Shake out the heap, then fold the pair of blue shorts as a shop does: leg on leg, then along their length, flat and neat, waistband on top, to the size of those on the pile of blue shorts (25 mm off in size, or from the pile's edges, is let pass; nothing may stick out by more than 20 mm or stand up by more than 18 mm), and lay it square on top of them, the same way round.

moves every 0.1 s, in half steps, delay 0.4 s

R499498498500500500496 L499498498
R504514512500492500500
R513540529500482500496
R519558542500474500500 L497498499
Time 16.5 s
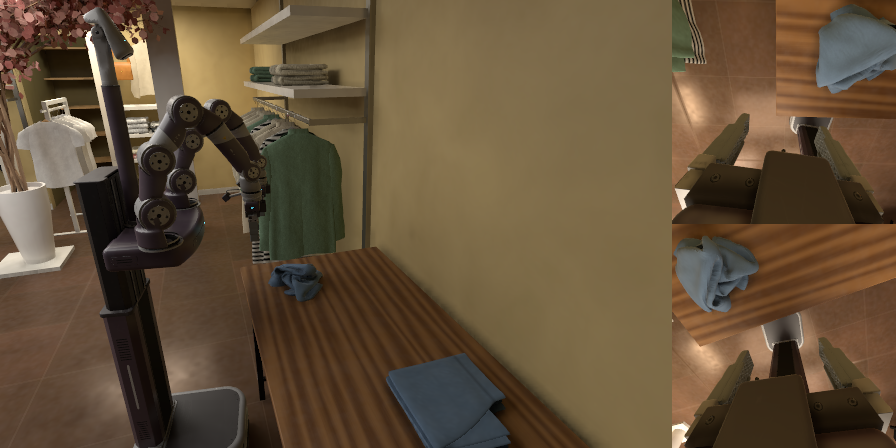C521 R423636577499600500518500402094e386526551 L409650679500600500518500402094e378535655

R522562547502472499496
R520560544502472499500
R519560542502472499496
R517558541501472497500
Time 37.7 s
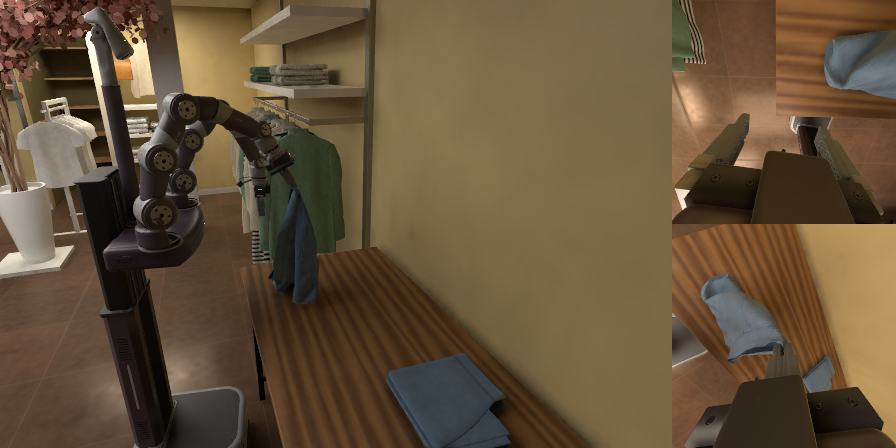C521 R457598605546588514588453505003e382524553 L409650679500600500518500402094e378535655

R510418488501492481500
R509418486501494481500
R507418487500494482500
R507418487500492482500
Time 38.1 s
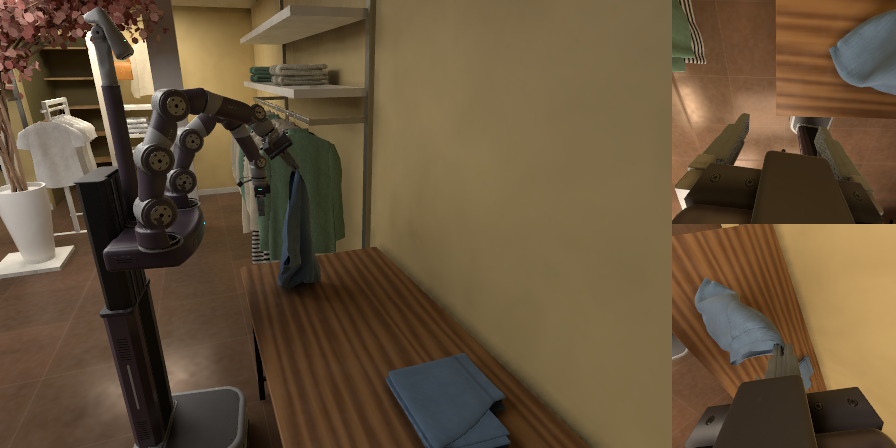C521 R460581604556581517581443510003e376521548 L409650679500600500518500402094e378535655

R509420486500492482500
R508420485500492482500
R506420486500492482500
R506418486501492481500
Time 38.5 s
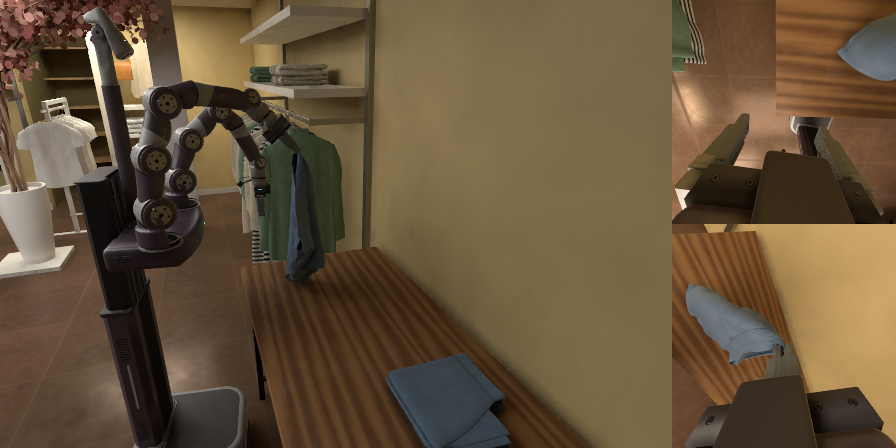C521 R462564602564574521573433514003e372520545 L409650679500600500518500402094e378535655

R506420486501494481500
R505426484501494484500
R503452489501496488500
hold
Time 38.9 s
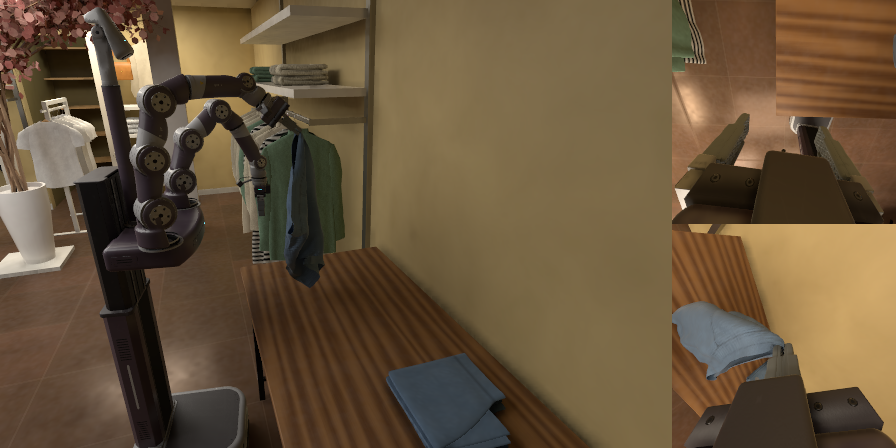C521 R464548599571566525563425518003e370519542 L409650679500600500518500402094e378535655

R496496497
hold
hold
hold
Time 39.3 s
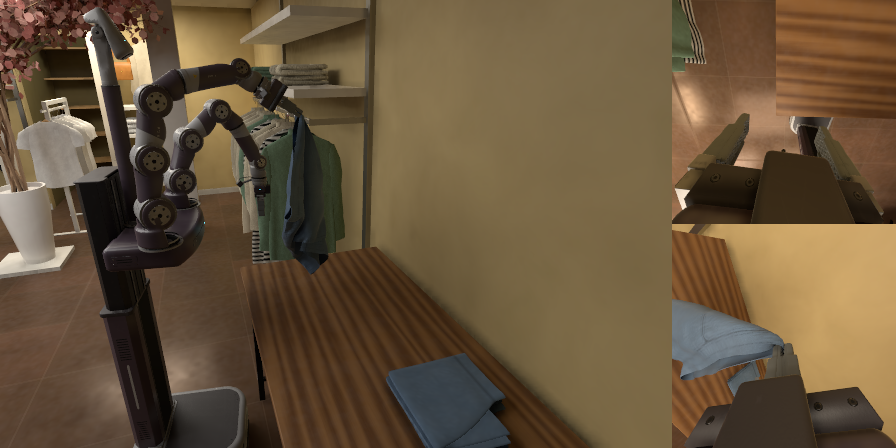C521 R466534597577558528554418521003e368518540 L409650679500600500518500402094e378535655

hold
hold
hold
hold
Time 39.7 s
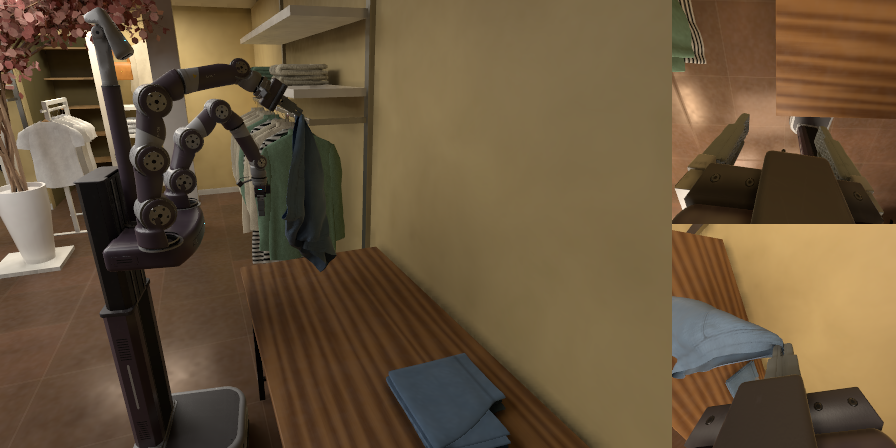C521 R466534597577557528554418520003e368518540 L409650679500600500518500402094e378535655

hold
hold
hold
hold
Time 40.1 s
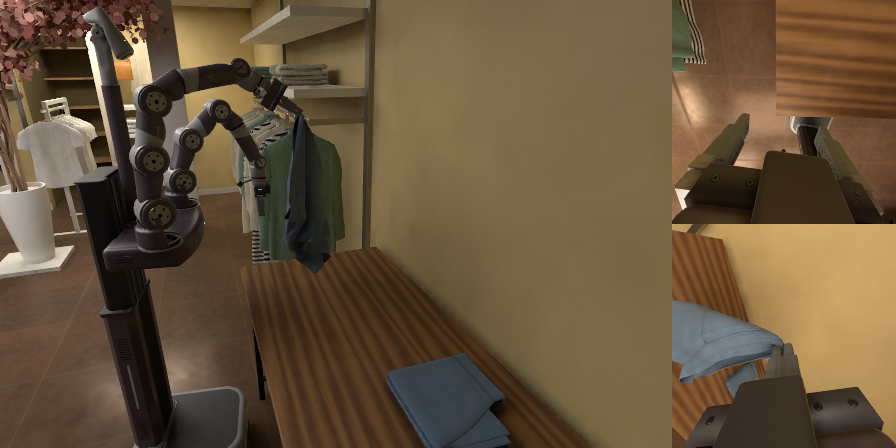C521 R466534597577557528554418520003e368518540 L409650679500600500518500402094e378535655

hold
hold
hold
hold
